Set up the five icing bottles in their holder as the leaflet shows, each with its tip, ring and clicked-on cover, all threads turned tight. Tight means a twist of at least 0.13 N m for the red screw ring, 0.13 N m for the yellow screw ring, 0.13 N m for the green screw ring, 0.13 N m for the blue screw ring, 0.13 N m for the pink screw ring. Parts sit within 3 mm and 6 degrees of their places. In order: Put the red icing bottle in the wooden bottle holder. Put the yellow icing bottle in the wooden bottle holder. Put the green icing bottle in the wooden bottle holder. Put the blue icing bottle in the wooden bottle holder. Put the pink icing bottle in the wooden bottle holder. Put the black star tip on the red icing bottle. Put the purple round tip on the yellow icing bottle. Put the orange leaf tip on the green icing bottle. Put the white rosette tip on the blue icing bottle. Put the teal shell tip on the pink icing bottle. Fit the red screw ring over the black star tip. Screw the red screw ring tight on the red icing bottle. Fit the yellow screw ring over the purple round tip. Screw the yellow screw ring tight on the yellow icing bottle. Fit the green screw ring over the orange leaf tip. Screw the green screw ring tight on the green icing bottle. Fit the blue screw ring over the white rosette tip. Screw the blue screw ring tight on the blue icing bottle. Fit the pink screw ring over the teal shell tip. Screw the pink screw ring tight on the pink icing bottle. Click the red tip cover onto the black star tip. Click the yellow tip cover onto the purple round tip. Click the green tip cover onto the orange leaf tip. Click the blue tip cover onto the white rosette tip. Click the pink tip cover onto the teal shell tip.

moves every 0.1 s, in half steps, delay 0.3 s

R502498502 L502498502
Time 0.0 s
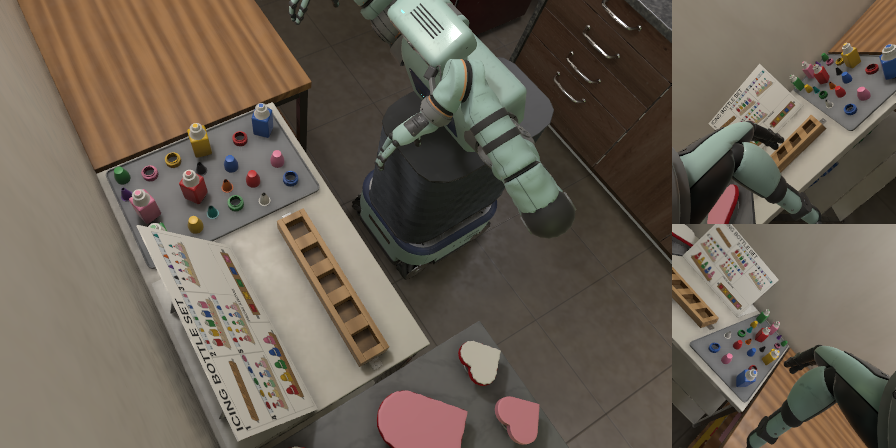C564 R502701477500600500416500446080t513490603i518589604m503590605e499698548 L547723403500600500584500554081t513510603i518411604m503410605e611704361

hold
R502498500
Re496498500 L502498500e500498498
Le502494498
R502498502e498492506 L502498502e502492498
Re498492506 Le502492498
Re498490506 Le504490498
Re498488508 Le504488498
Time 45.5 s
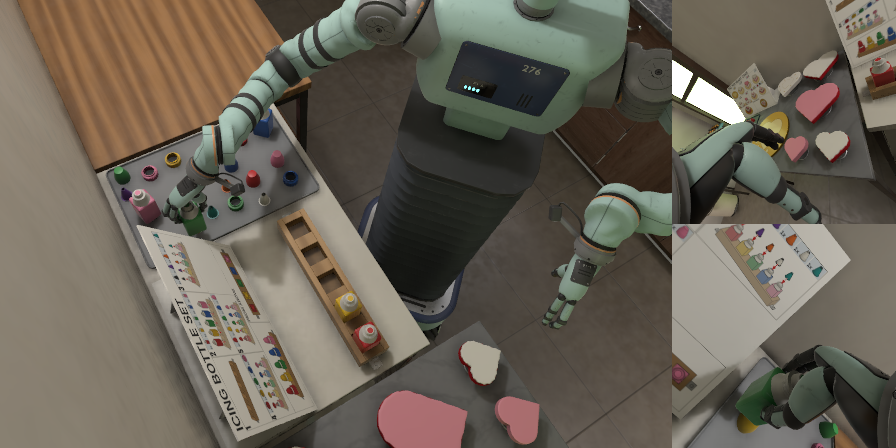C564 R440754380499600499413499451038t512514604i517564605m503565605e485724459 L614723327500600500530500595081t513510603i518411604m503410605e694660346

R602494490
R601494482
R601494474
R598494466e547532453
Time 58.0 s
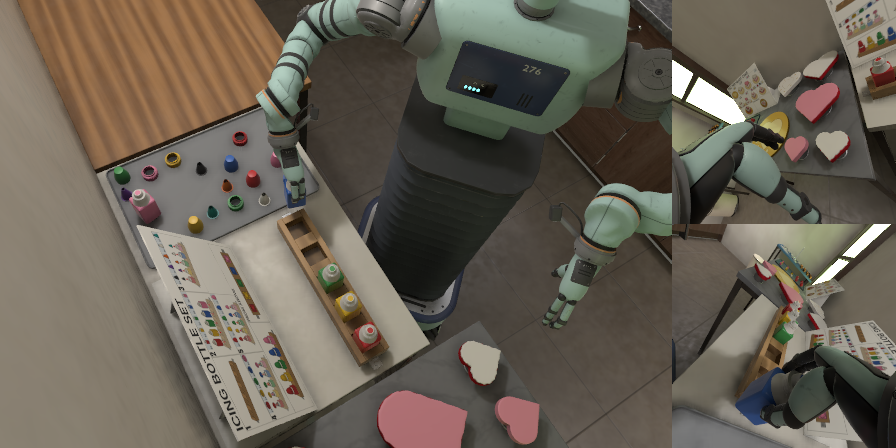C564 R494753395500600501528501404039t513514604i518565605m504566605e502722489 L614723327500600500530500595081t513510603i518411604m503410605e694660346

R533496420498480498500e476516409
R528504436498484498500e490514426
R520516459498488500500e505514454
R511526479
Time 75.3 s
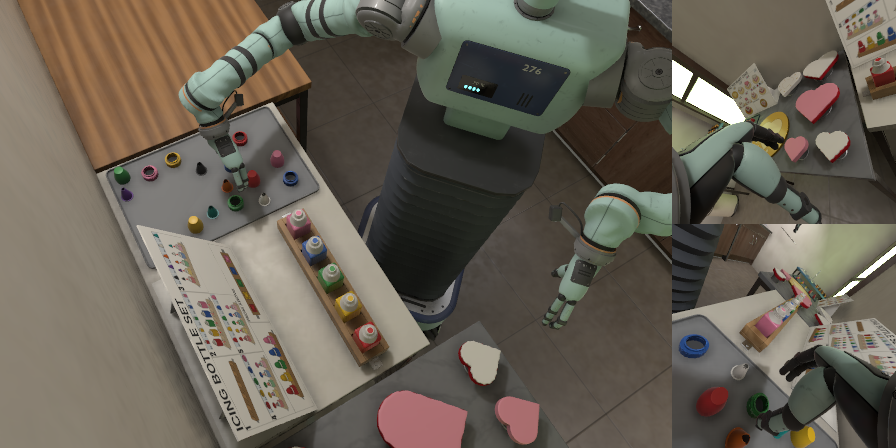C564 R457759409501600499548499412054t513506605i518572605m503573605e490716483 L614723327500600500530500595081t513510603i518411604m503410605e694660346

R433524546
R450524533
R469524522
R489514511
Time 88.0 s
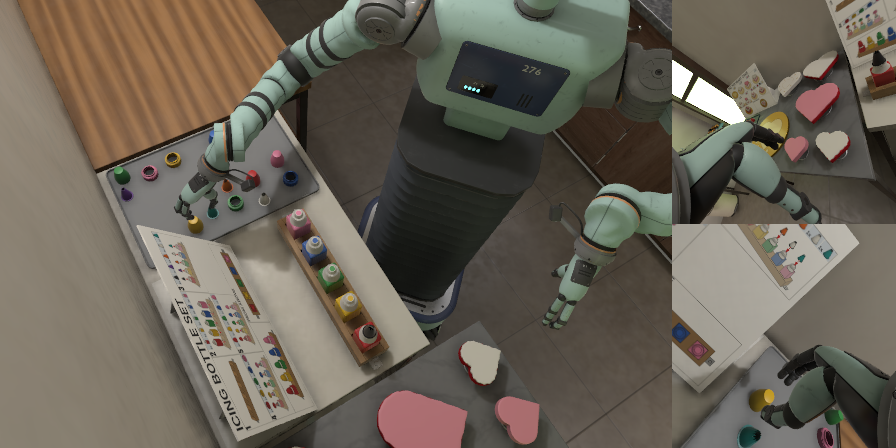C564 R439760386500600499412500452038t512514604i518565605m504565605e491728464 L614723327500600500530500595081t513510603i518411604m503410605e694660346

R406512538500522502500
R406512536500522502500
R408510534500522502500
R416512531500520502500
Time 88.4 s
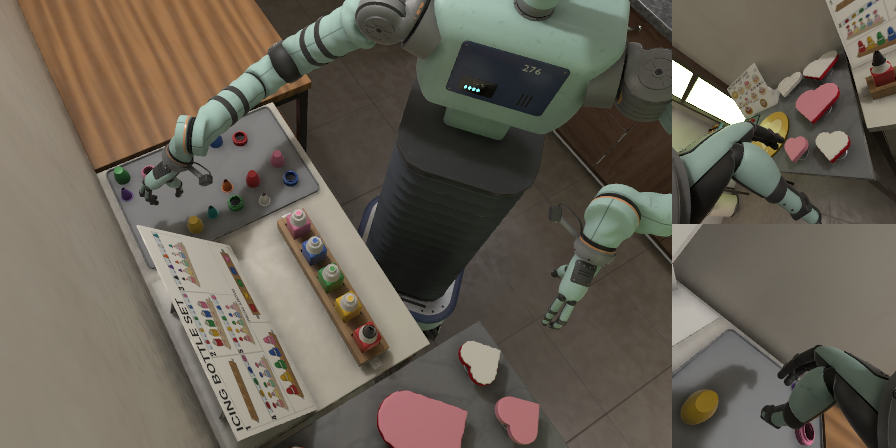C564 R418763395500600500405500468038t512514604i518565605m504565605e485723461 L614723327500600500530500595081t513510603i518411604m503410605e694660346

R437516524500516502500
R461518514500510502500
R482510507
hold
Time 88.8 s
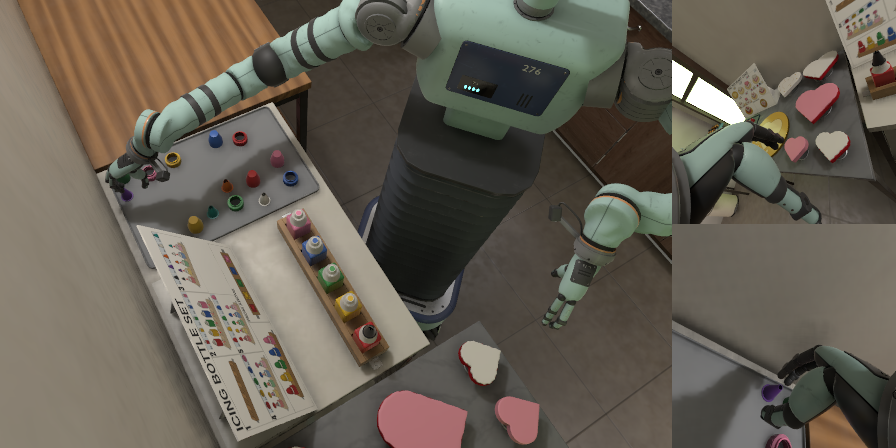C564 R397767402501600499401501484038t512514604i518565605m504565605e478718453 L614723327500600500530500595081t513510603i518411604m503410605e694660346

hold
hold
hold
R504496498
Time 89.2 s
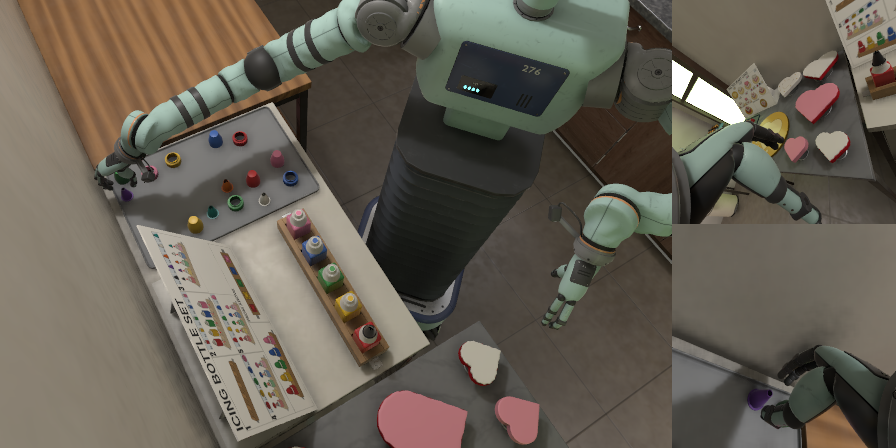C564 R391770404500600499401500488038t512514604i518565605m504565605e475716450 L614723327500600500530500595081t513510603i518411604m503410605e694660346

hold
hold
hold
hold
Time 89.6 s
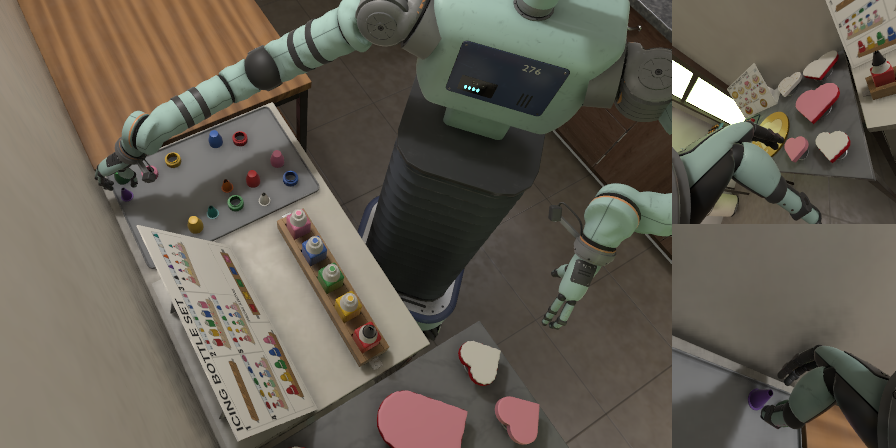C564 R392770404500600500401500488038t512514604i518565605m504565605e475716449 L614723327500600500530500595081t513510603i518411604m503410605e694660346

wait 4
R502496502
hold
hold
R500510502
R498526500
R498532500502500502500
R500530500
R502520502
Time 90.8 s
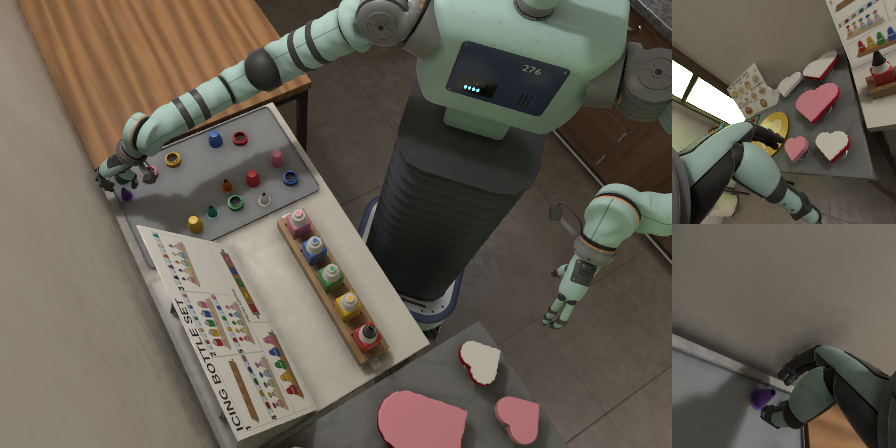C564 R392772404500600500401500488038t512514604i518565605m504565605e476716449 L614723327500600500530500595081t513510603i518411604m503410605e694660346

R504510500
hold
R502498502
hold
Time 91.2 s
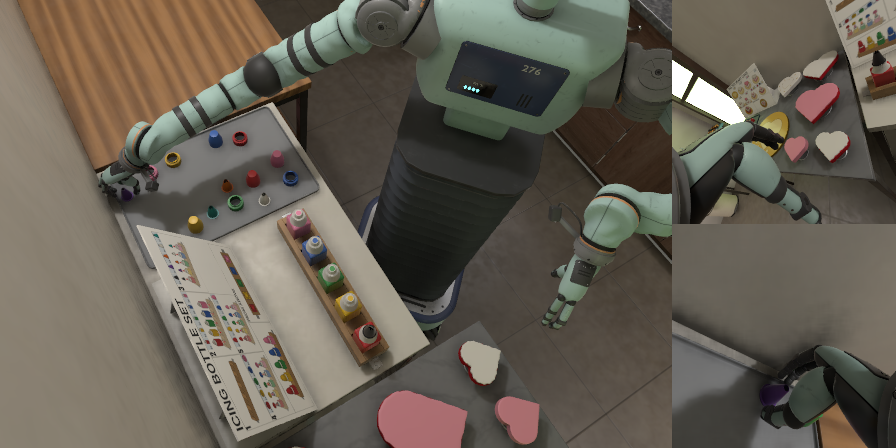C564 R391778404499600500401500488038t512514604i518565605m504565605e476717446 L614723327500600500530500595081t513510603i518411604m503410605e694660346

hold
Rt500503500i500498500m500498500
Rt500508500i500492500m500492500
Rt500512500i500488500m500488500
Rt500506500i500494500m500494500
Rt501504499i500498499m500499499
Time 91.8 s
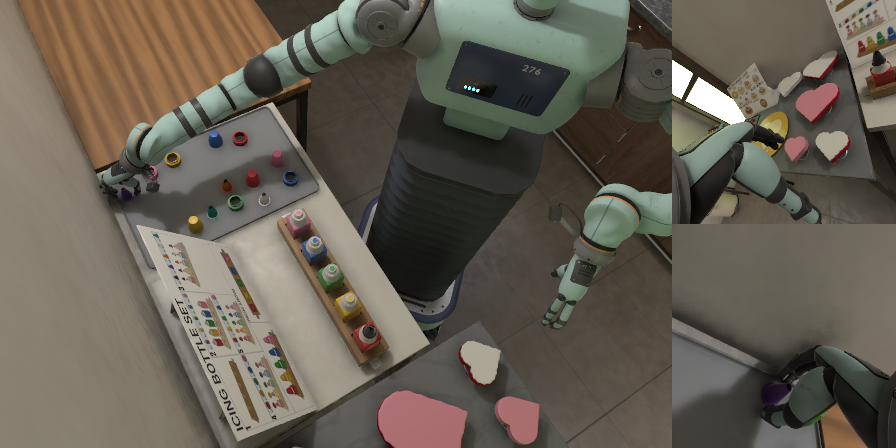C564 R391779404499600500401499488035t512515604i518564605m504564605e476717445 L614723327500600500530500595081t513510603i518411604m503410605e694660346

Rt501508498i500495499m500498499
R502492502t501510497i500493498m500497499
R508470500
R516448497500498500500
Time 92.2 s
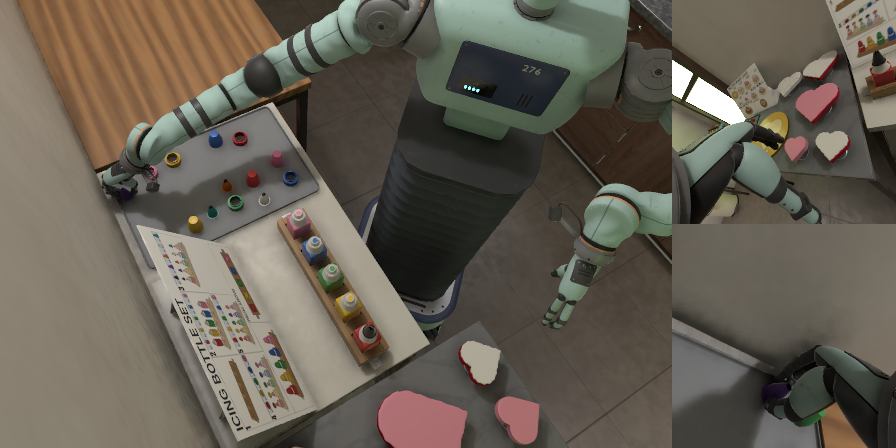C564 R391779404499600500401499488019t513524604i518556605m504556605e476717445 L614723327500600500530500595081t513510603i518411604m503410605e694660346

R542450491500490500500
R569464482500484498500
R589472477500480498500m500498500e529522552
R600476472500476500500
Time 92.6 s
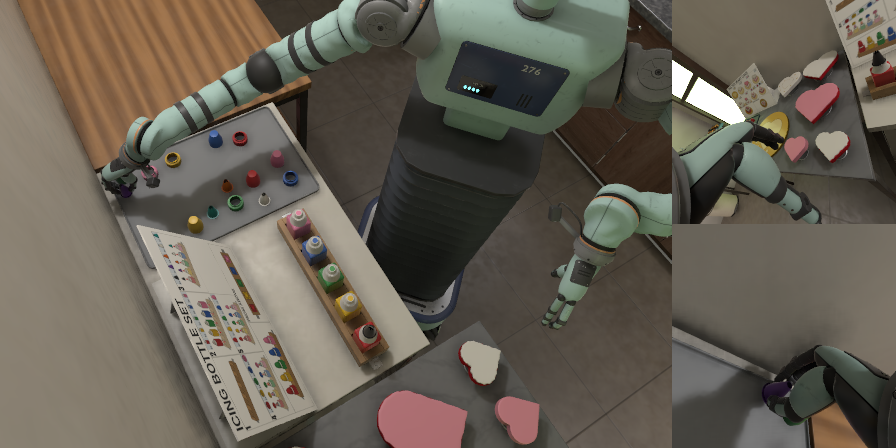C564 R394772403499600500401499487015t513527603i518554605m504554604e476717449 L614723327500600500530500595081t513510603i518411604m503410605e694660346

R604478470500474498500
R604478470500474498500
R602478466500474498500
R602478464500476498500
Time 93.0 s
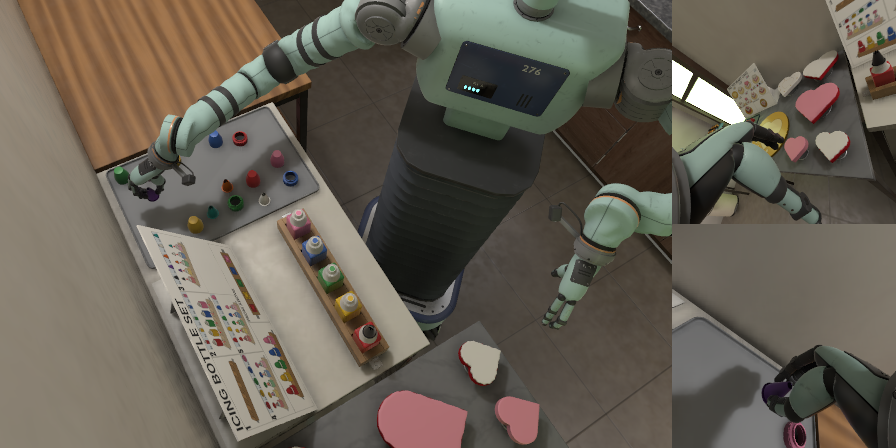C564 R414766397498600501404499471014t513527603i518554605m503553605e483722460 L614723327500600500530500595081t513510603i518411604m503410605e694660346

R602480462500476498500
R602478460500474498500
R602478458500474496500
R600480458500474496500
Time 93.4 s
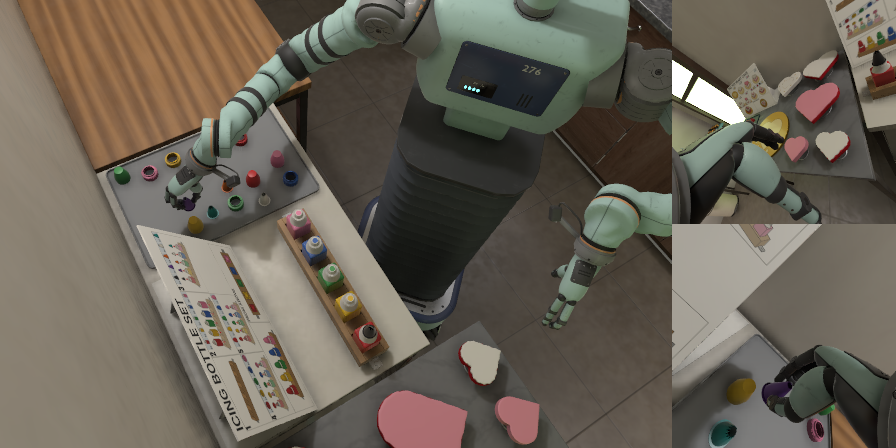C564 R436762390498600501412499453014t513527603i518554605m503553605e490726466 L614723327500600500530500595081t513510603i518411604m503410605e694660346

R597478454500474498500e509510485
R597478452498474498500e507512476
R595478450500474498500e510516465
R595478448500476498500e511516455
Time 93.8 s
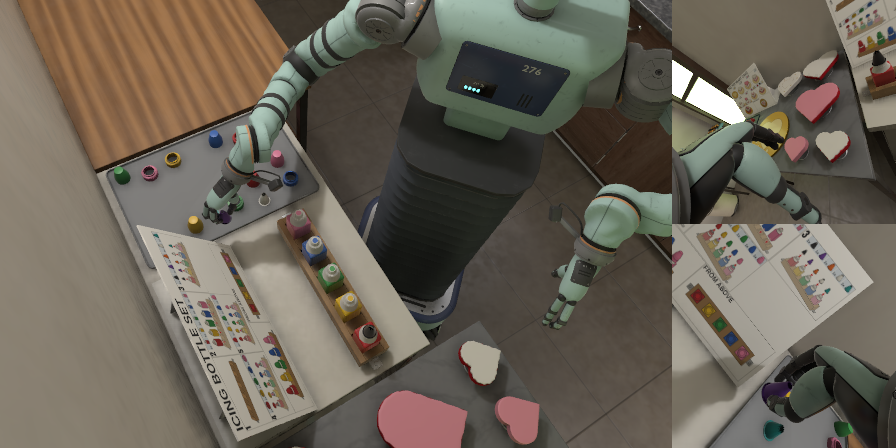C564 R458757380499600501422500437014t513527603i518554605m503553605e495730465 L614723327500600500530500595081t513510603i518411604m503410605e694660346

R595478446500476498500
R593478444500474498500
R591478444500474498500
R589478443500474500500
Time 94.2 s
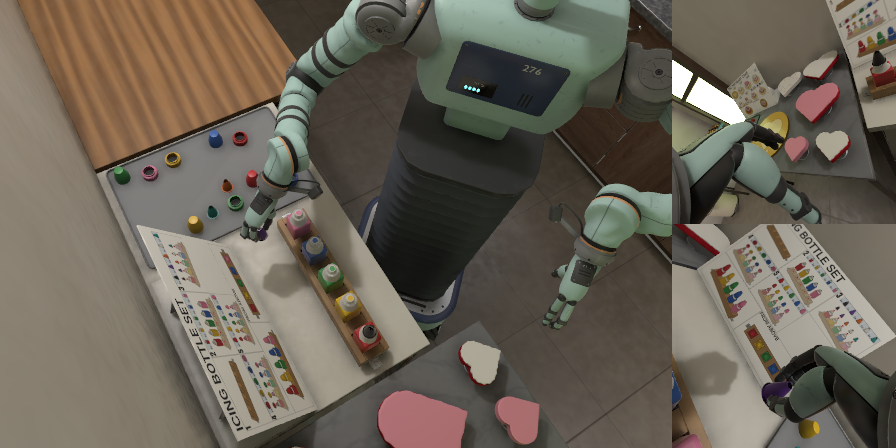C564 R479753368499600500435500424014t513527603i518554605m503553605e497733458 L614723327500600500530500595081t513510603i518411604m503410605e694660346

R587478441498474500500
R586480439498476498500
R584482437500476498500
R582482437500476498500
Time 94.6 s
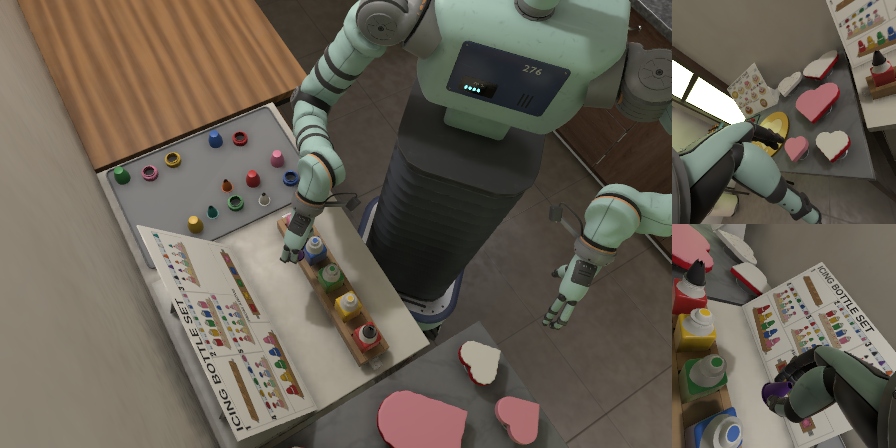C564 R499749355499600500452500412014t513527603i518554605m503553605e501736444 L614723327500600500530500595081t513510603i518411604m503410605e694660346

R573486442500478500500t502507499i499493498m500498499e512490433
R561496452498480500500
R538512470498486498500
R519524485
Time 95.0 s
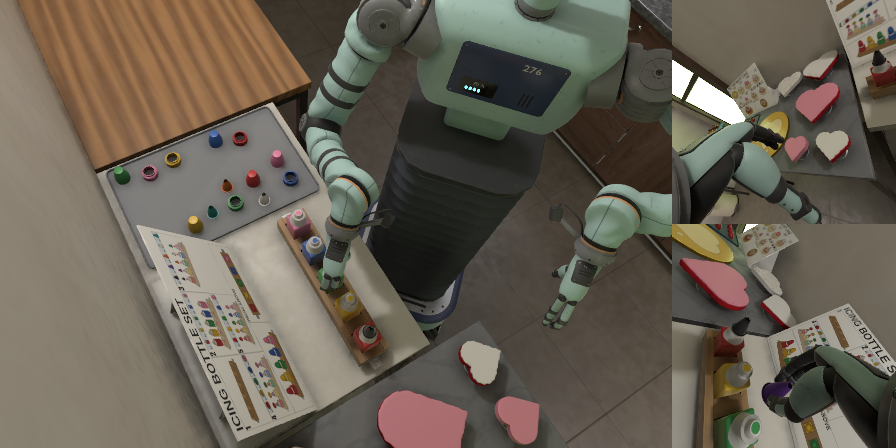C564 R517746341499600500468500405014t513527603i518554605m503553605e506737428 L614723327500600500530500595081t513510603i518411604m503410605e694660346

R506518498t501509498
hold
hold
hold
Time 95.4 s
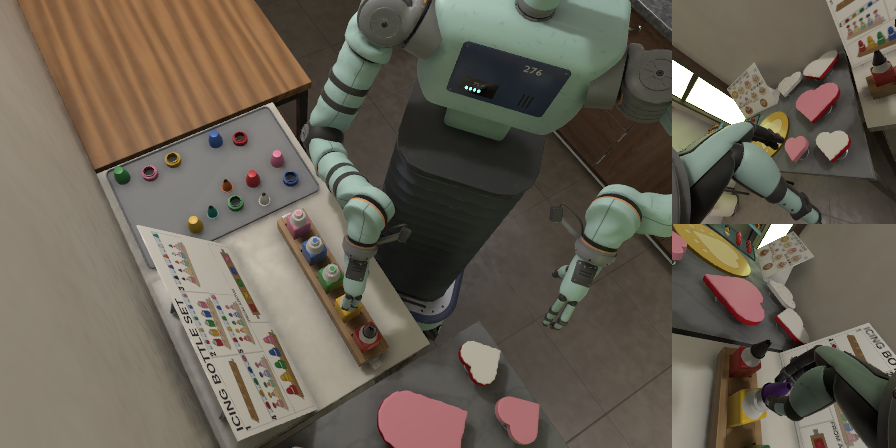C564 R525749334499600500476500403014t514526604i517554605m503553604e507735421 L615723327500600500530500595081t513510603i518411604m503410605e694660346

R500498502500498500500
hold
hold
hold
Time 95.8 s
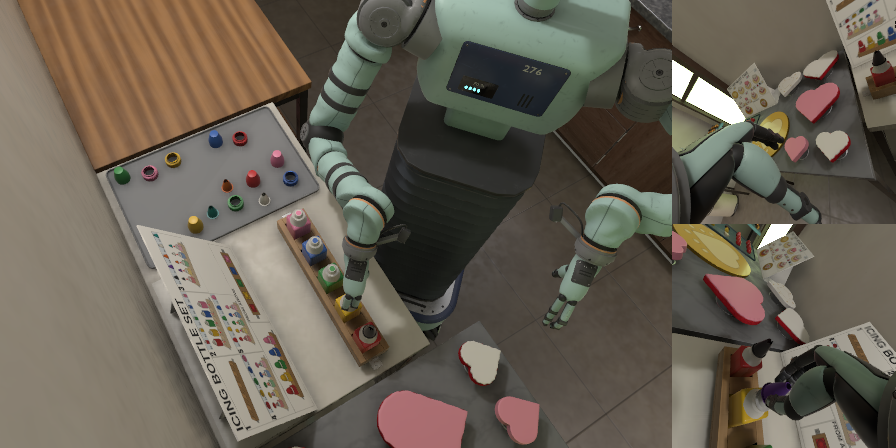C564 R525749334500600500476500403014t514526604i517554605m503553604e507735421 L615723327500600500530500595081t513510603i518411604m503410605e694660346

Rt500509497i500492498m500498499
hold
hold
hold
hold
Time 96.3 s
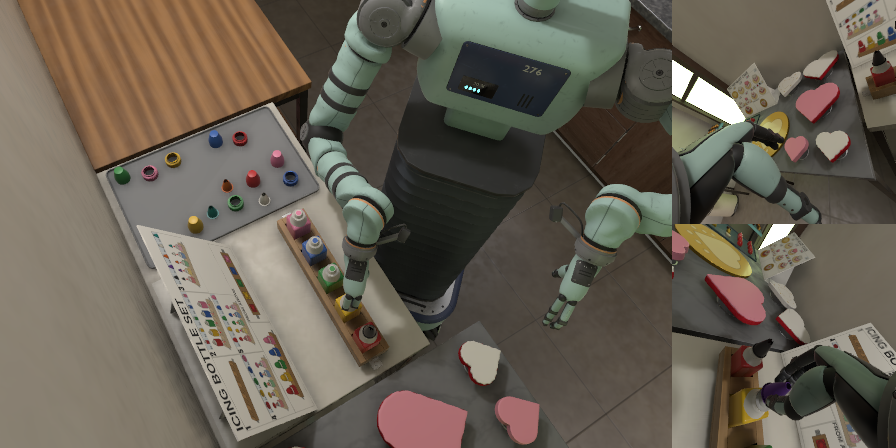C564 R525749334499600500477500403014t513526604i518554605m503553604e507735421 L615723327500600500530500595081t513510603i518411604m503410605e694660346

R498498502
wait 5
R496500504
R494504504
R496510504
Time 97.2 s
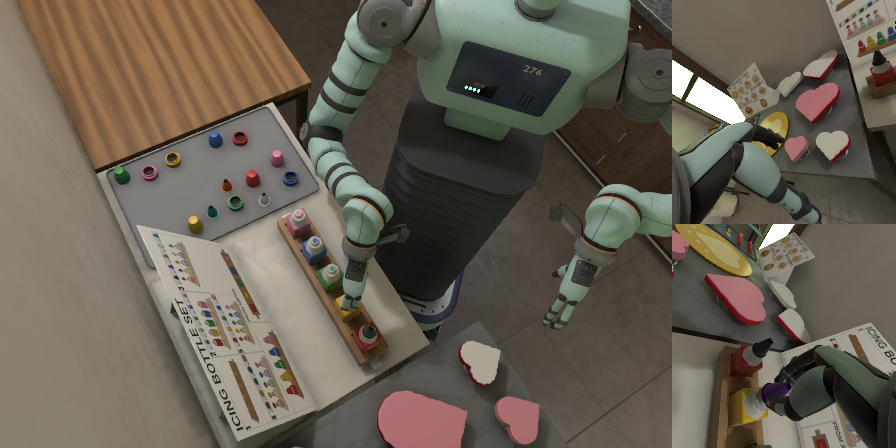C564 R525750334499600500477500403014t513526604i518554605m503553604e507735421 L615723327500600500530500595081t513510603i518411604m503410605e694660346

R498514504
R498512502
R500508502
R500504502
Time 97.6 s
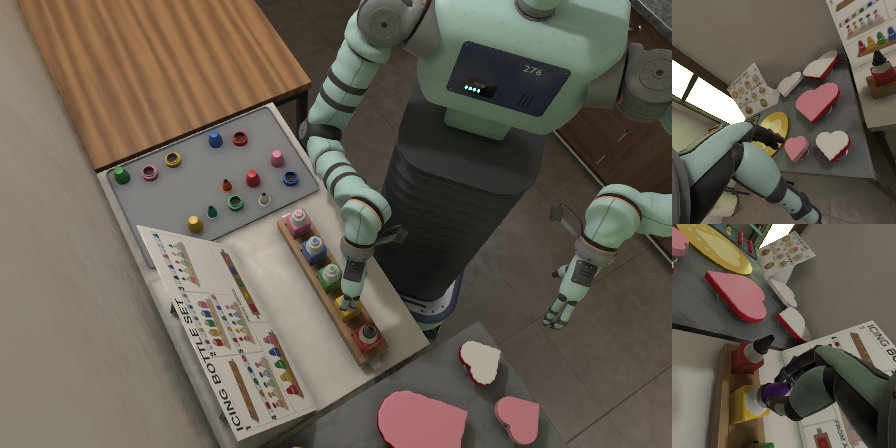C564 R524752335499600500477500403014t513526604i518554605m503553604e506735422 L615723327500600500530500595081t513510603i518411604m503410605e694660346

hold
hold
Rt500508498i499494499m500499500
Rt500503499i500498499
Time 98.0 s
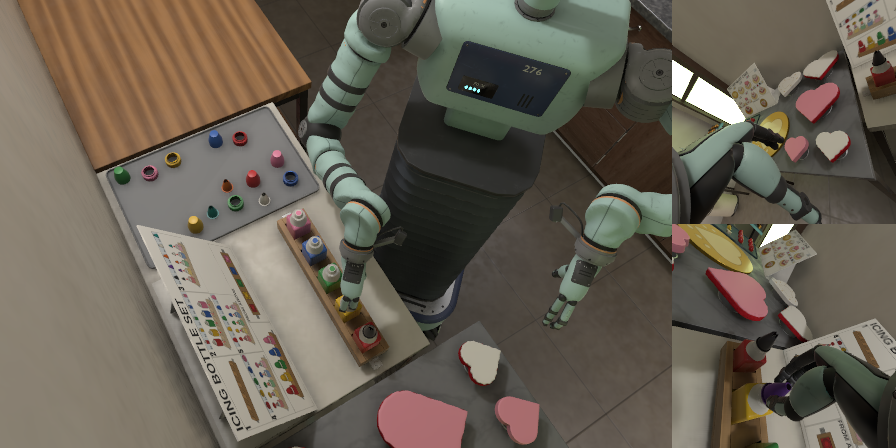C564 R524754335499600500477500403014t513526604i518553605m503552604e506736423 L615723327500600500530500595081t513510603i518411604m503410605e694660346

Rt500499500i500501500m500501500
Rt500499500
Rt500498500i500502500m500502500
Rt500498500i500502500m500503500
Rt500495500i500505500m500505500
Rt500491500i500509500m500509501
Ri500507500m500508501
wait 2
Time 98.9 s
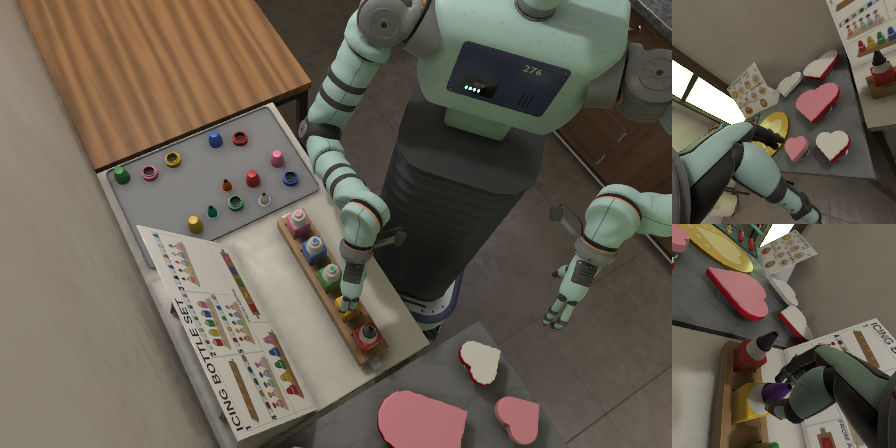C564 R524754335499600500477500403022t512522604i518557605m503556604e506736423 L615723327500600500530500595081t513510603i518411604m503410605e694660346

hold
R500496502m500501500
R500476502
R498450504
R487448515
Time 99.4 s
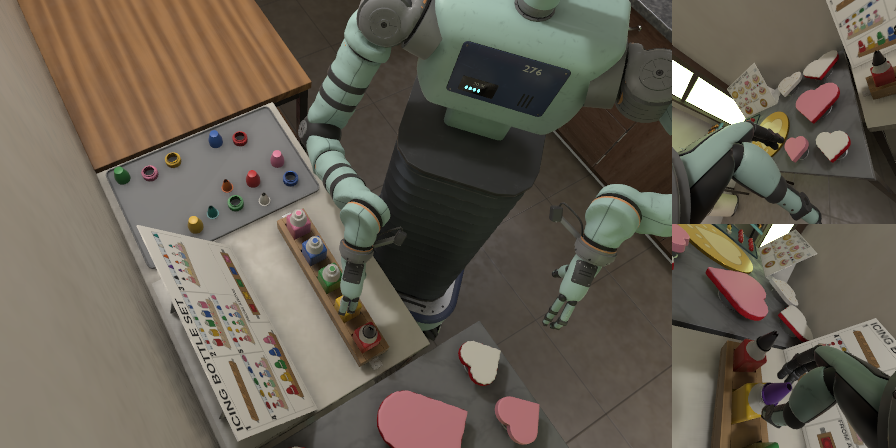C564 R524754335499600500477500403036t512515604i518564605m503564605e506736423 L615723327500600500530500595081t513510603i518411604m503410605e694660346

R474460528
R457480547
R442498564
R432508572
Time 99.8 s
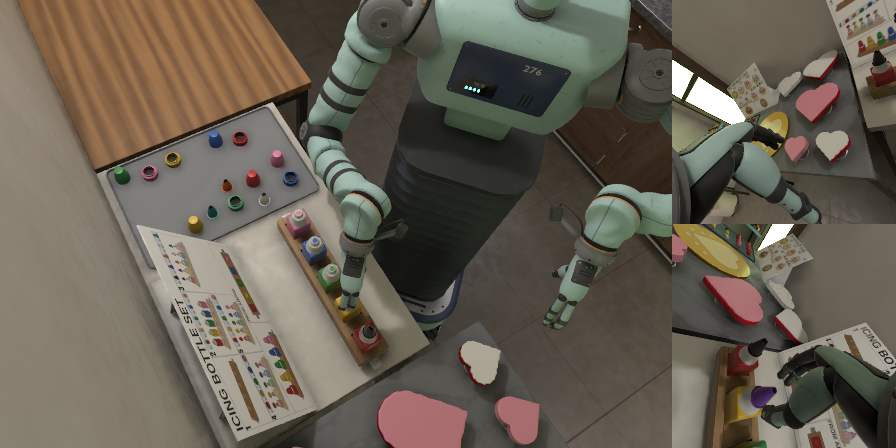C564 R523746336500600500477500403037t512514604i518564605m503564605e506735422 L615723327500600500530500595081t513510603i518411604m503410605e694660346

R430510576
R430510576
R430512574
R430512574
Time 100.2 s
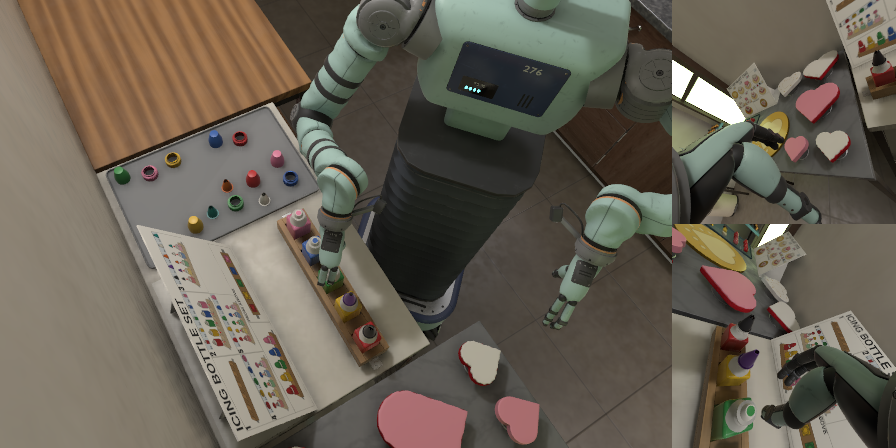C564 R511745349500600499477499403037t512514604i518564605m503564605e500735435 L615723327500600500530500595081t513510603i518411604m503410605e694660346

R430512574
R432516574
R432520574
R432524574e509472580
